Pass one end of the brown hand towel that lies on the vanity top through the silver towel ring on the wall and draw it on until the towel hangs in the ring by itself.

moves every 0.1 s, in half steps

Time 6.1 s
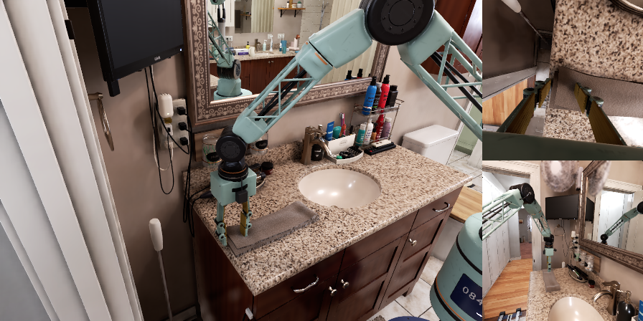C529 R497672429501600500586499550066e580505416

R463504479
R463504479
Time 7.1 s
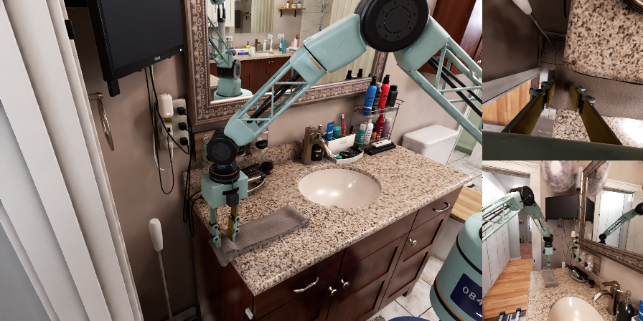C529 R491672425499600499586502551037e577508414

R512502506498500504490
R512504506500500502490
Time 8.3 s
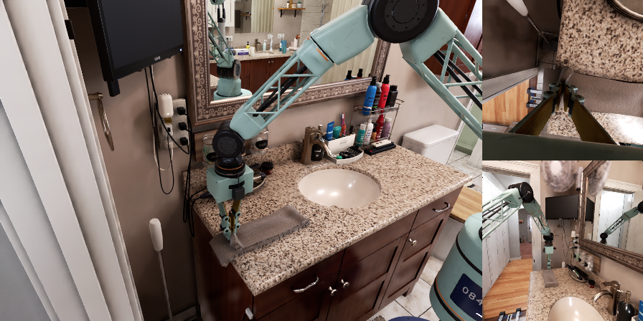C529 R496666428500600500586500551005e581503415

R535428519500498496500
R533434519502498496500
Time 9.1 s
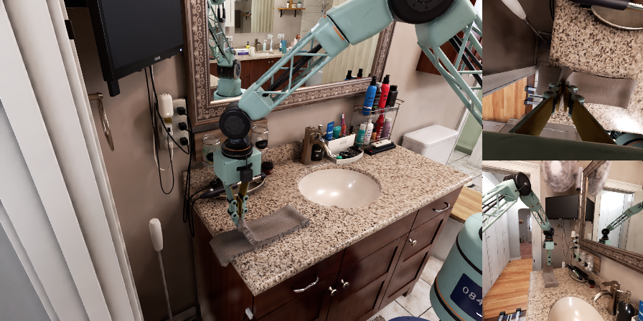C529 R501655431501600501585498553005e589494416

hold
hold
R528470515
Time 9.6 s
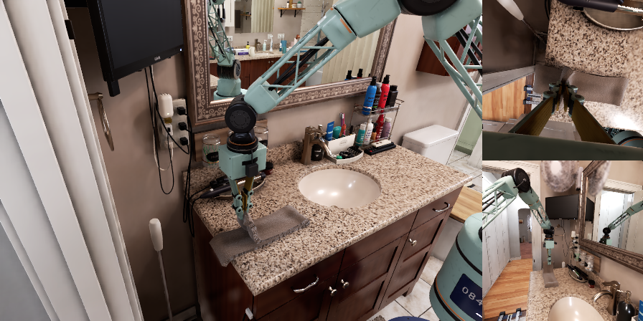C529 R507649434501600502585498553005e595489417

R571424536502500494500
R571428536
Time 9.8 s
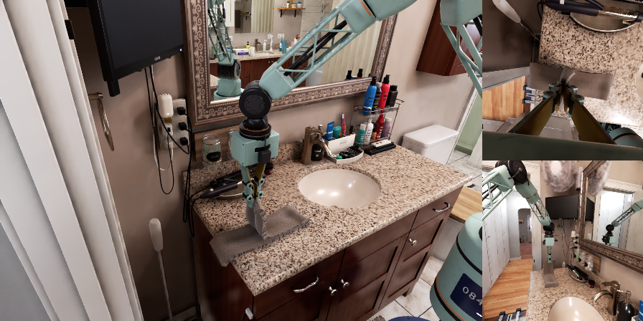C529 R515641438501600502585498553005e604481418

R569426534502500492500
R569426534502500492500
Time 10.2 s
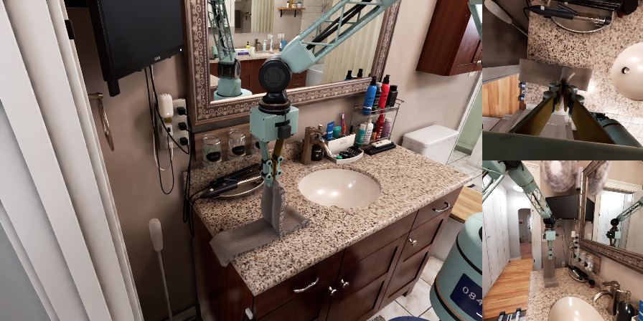C529 R529625446503600503585496552005e619471419

R575438540
R575446542502500494500
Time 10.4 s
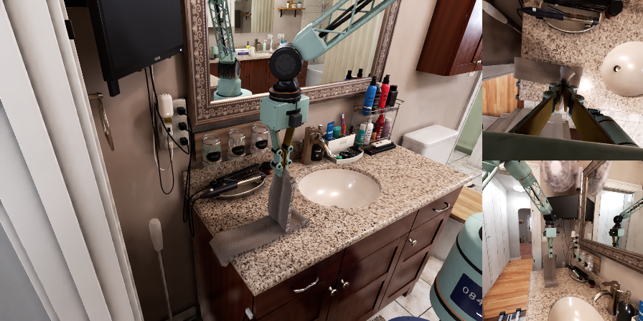C529 R538618450504600503585495552005e627466420

R577452544502500492500
R579460546
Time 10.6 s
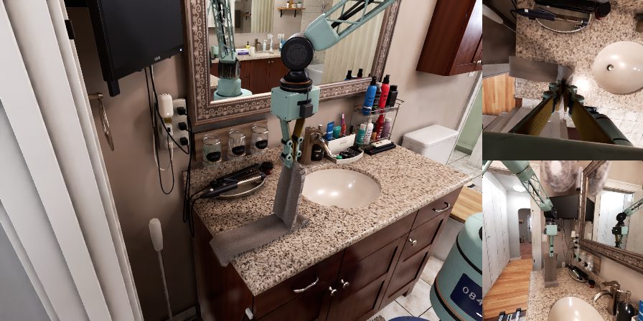C529 R546613455505600503585494552005e635462421

R583466550
R585474552504500496500
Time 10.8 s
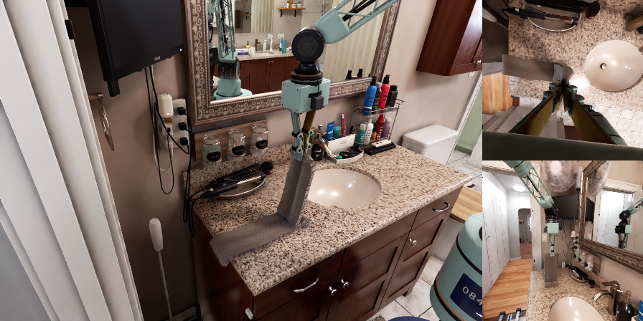C529 R555609460505600503585494552005e642459421

R587482552
R590488554
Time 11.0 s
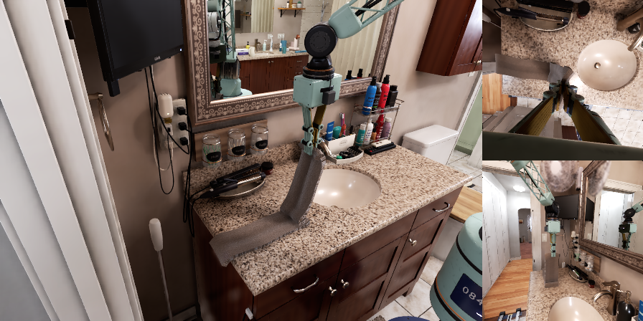C529 R564607465505600504585493552005e649457422

R592492557
R592494557
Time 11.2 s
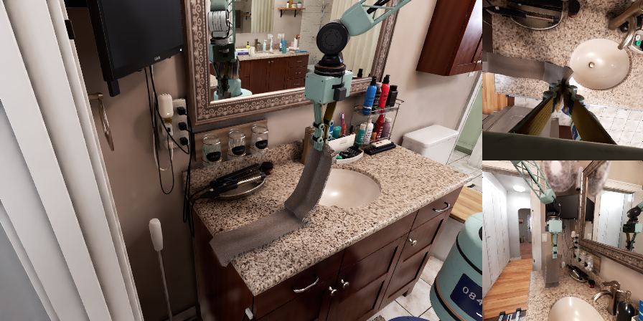C529 R574606471505600504585494552005e656454423

R590496556
R583506552502500494500
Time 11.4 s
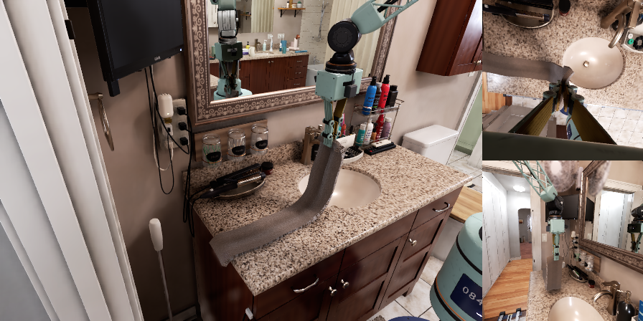C529 R583606477505600504585494552005e661453424

R569520544
R549546531
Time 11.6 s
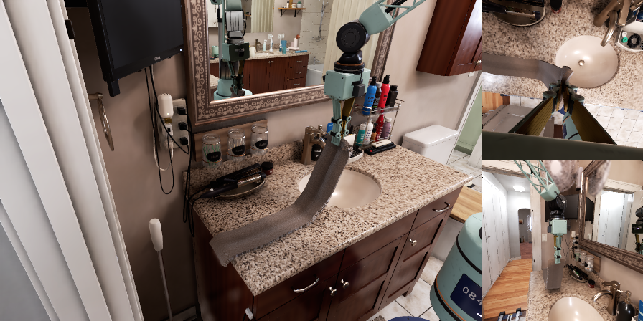C529 R591607482506600503585493552005e664452425

R526570517
R510594508
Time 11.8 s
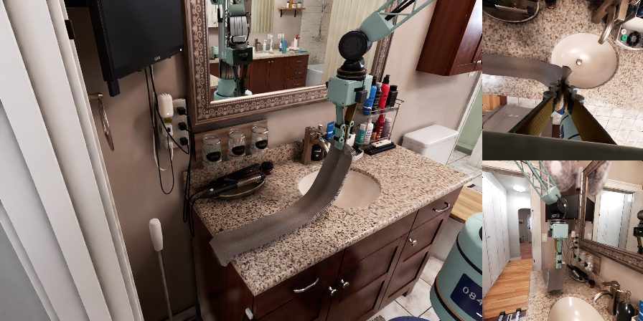C529 R595614484507600504585492552005e662454428

R500604502
R492606496
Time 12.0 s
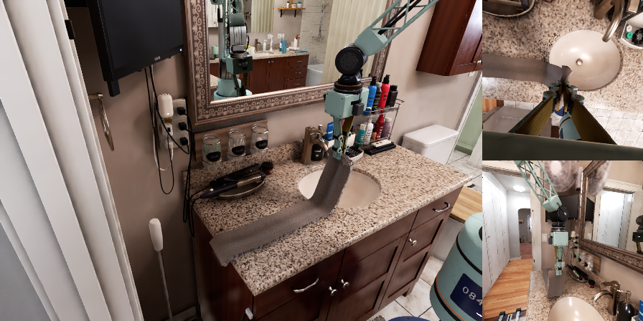C529 R595626484508600504585491552004e655457433

R488604492
R478598487
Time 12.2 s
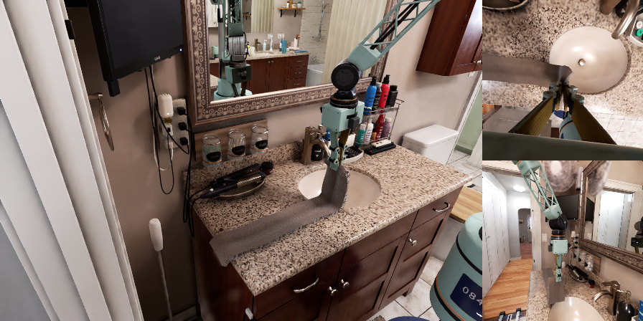C529 R593637484509600504585490552004e647461438

R467594481
R457590473
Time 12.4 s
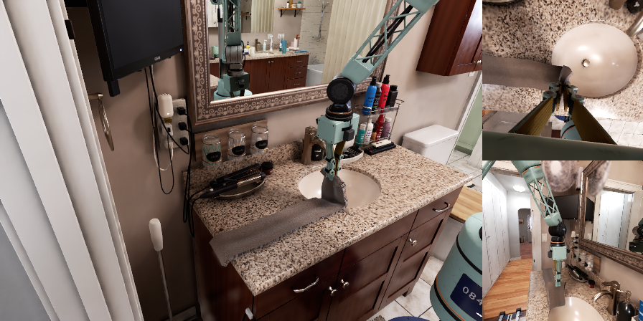C529 R590647482509600504585490552004e638465441

R451586469
R449578467
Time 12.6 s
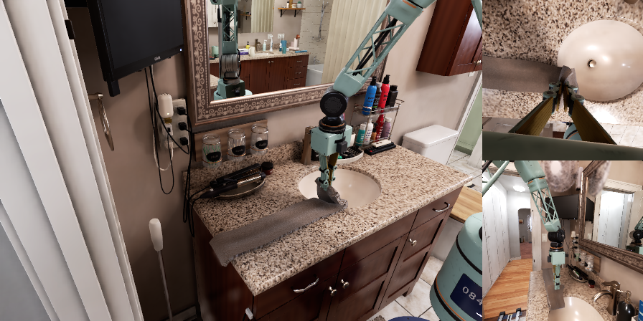C529 R585657478509599505585490552004e629471443

R451570469
R457556473
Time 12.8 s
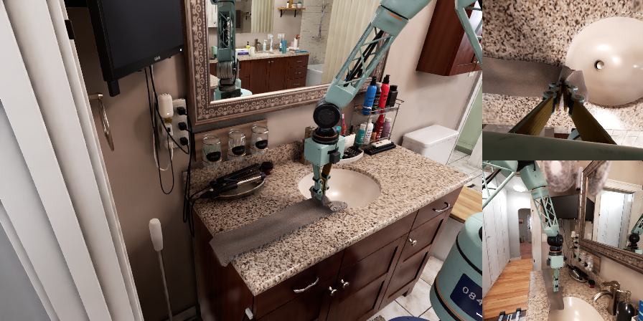C529 R580664475509599505585490552004e621476444

R463544477
R480524487
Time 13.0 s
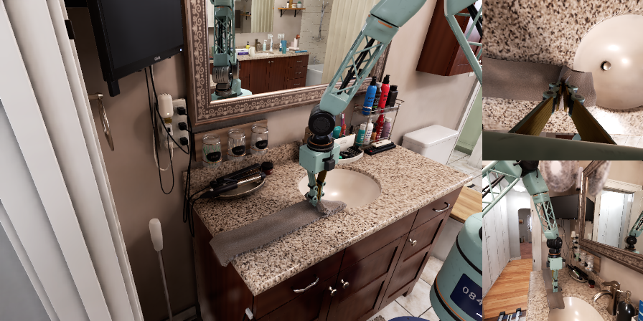C529 R576669473509599505585490552004e615480444

hold
hold
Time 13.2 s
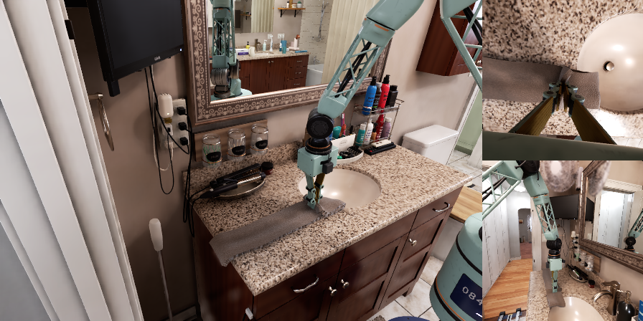C529 R575670472508600505585491552004e614480444

hold
R498500500
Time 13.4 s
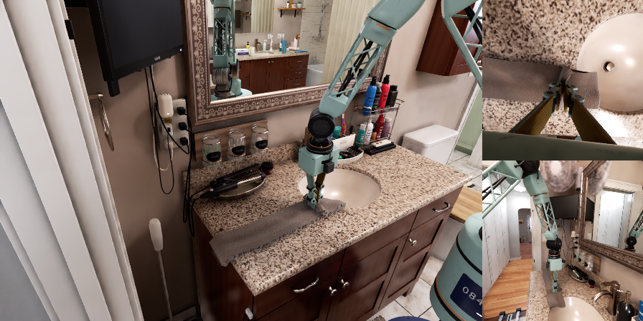C529 R575670472507600504585491552005e615480444

hold
hold
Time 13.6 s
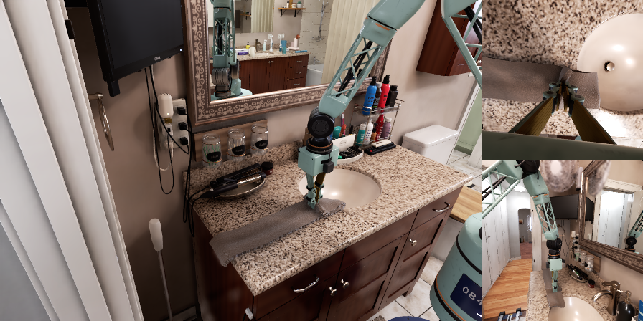C529 R575670472508600504585491552005e615480444

hold
R500500500500500500540
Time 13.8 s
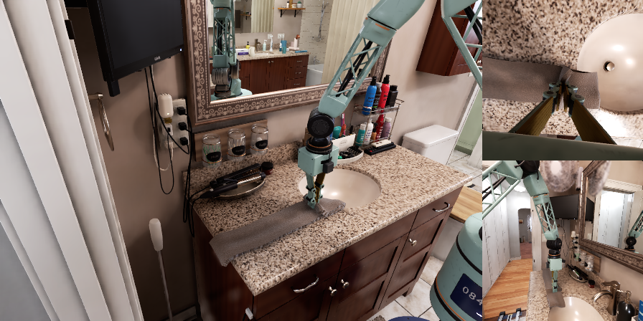C529 R575670472508600504585491552005e615480444

R500500500500500500540
R500500500500500500540
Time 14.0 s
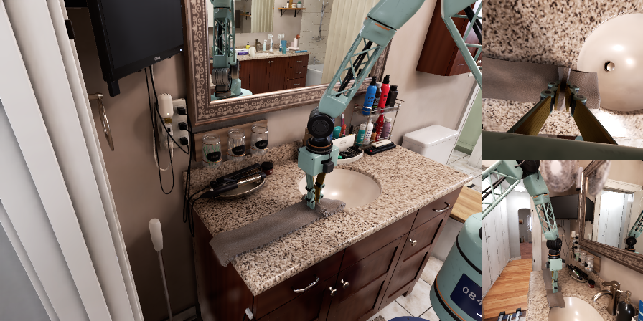C529 R575670472507600504585491552018e615480444

R500500500500500500540
R500500500500500500538
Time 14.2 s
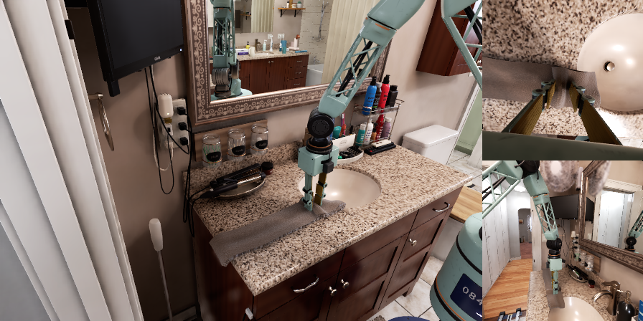C529 R575670472507600504585491552046e615480444

hold
hold
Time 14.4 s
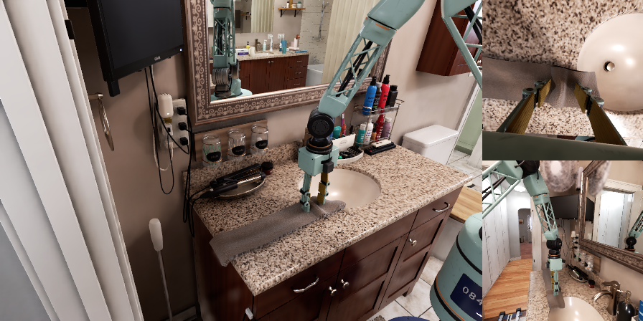C529 R575670472507600504585491552070e615480444

hold
R502502500
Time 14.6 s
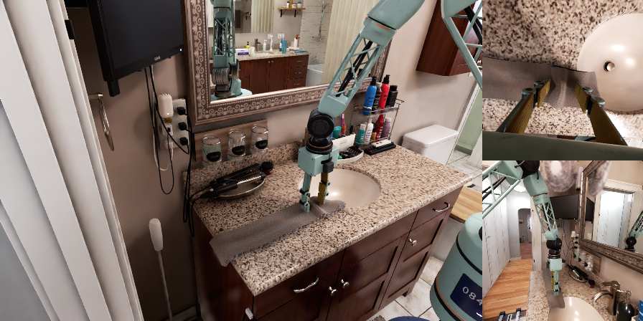C529 R575670472507600504585491552070e615480444

R502508498
R502514496
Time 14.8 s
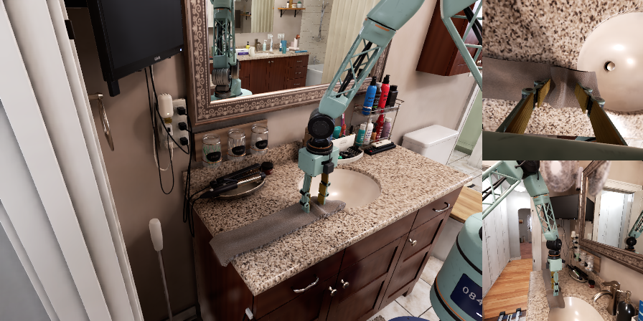C529 R575671472507600504585491552070e614480444

R504516494
R504514494500500500490
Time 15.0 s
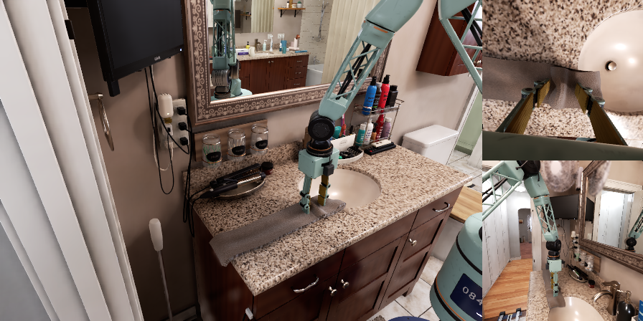C529 R575672471507600504585492552070e613481444

R502510494500500500490
R500508496500500498490
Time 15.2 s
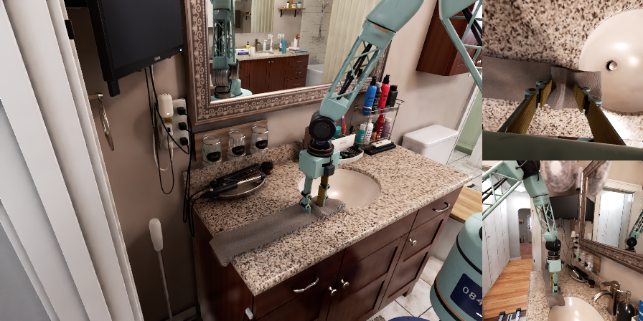C529 R575673471506600504585492552061e614481444

R500508498500500498490
R498508498500500498490
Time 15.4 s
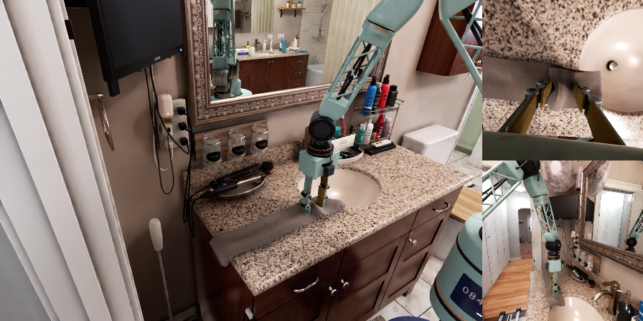C529 R575673470506600504585492552055e614481444

R498508498502498498490
R498508498502498498490
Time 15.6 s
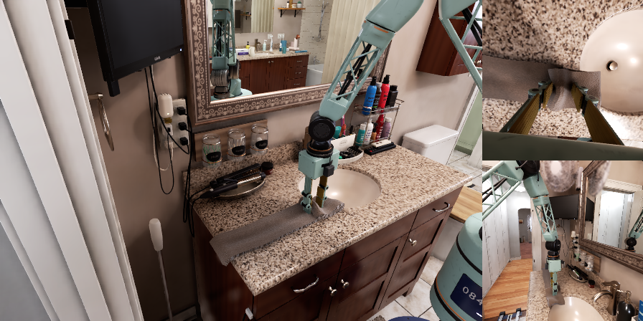C529 R575672470507600505585492553047e613481444

R498508498500500498490
R498510500500500498490
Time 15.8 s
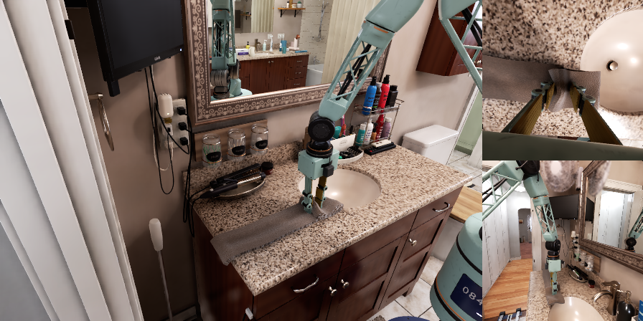C529 R574673470507600504585492552038e613481444

R496508500500500498490
R496508498500500498490
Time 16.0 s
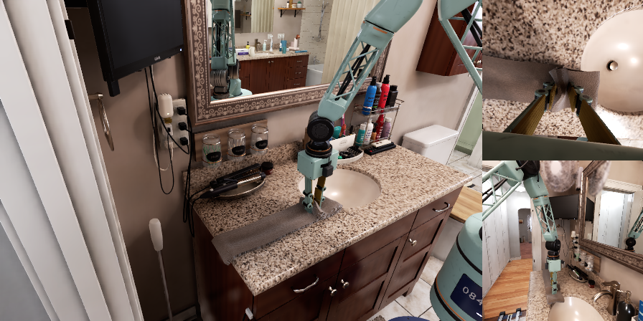C529 R574673470507600504585491552028e613481444

R496508498500500500490
R498508498500500500490
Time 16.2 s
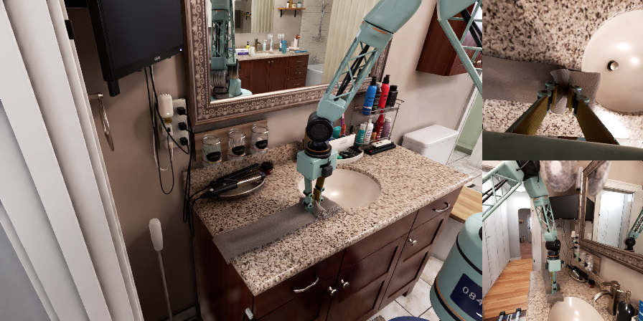C529 R574673470507600504585491552019e612482443

R498506498500500500490
R496494498500504502492
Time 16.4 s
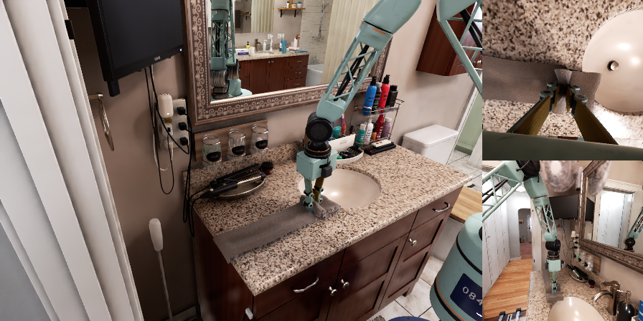C529 R573673469508600504585491552011e612482443

R490458494498512506493
R484422488496522508495
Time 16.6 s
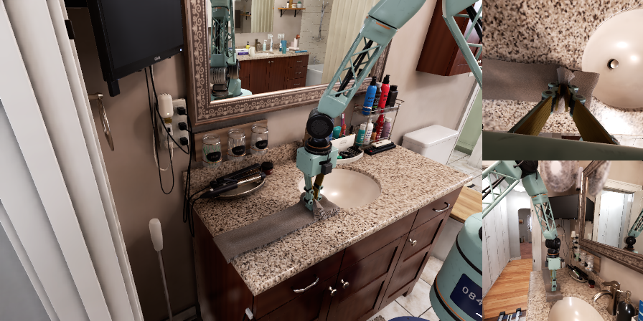C529 R572667469505600503588494547008e615479442

R478402487494530510500
R476400487494540508500
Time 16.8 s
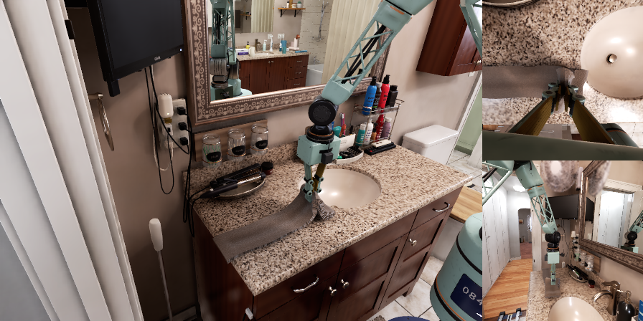C529 R569656467502600502593498536007e622473438

R472400489496556506500
R468400487498570502500
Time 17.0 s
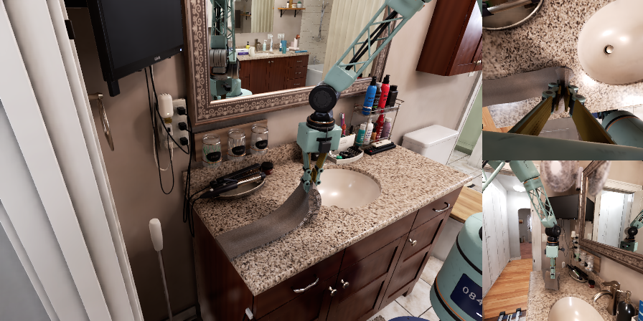C529 R566645466500600501599500514007e629468434

R468404487498576500500
R468408487498578500500
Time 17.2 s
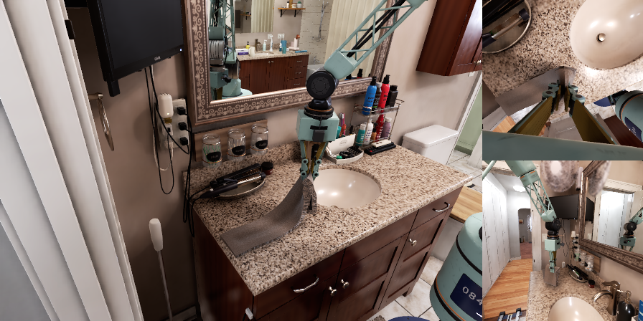C529 R563635464500600501599500486007e634465430

R470408487498578500500
R470410489498576500500
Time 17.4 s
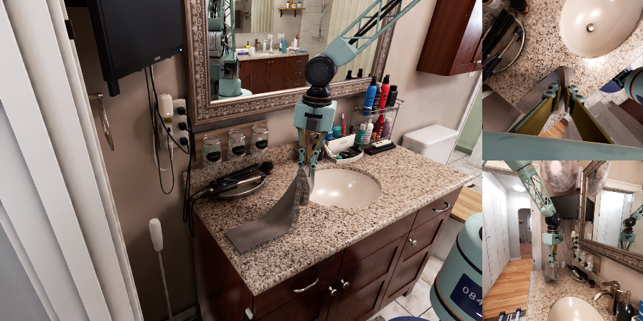C529 R560625463500600500591500459007e639462427

R464412487498578500500
R458414483496580500500
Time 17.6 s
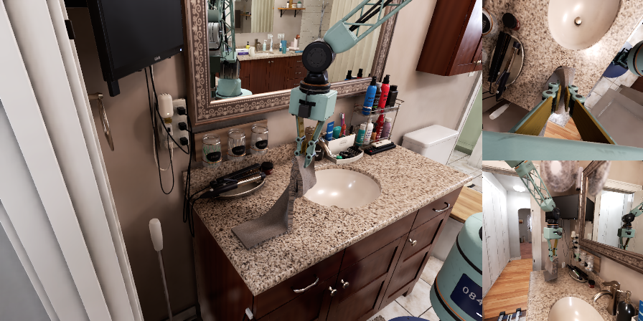C529 R556616461500600500575500434007e642460425

R451422479494582498500
R443428476492584498500
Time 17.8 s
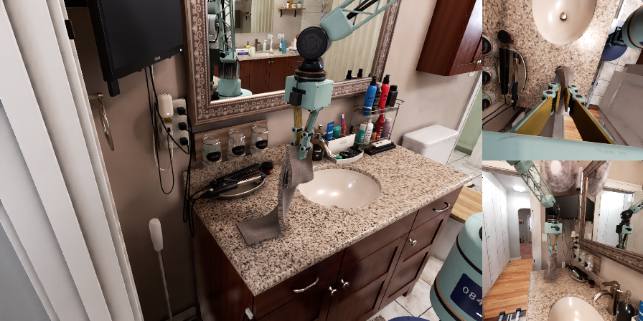C529 R551607459500600498552498415007e643459423

R435434472492584500500
R433438470490582500500
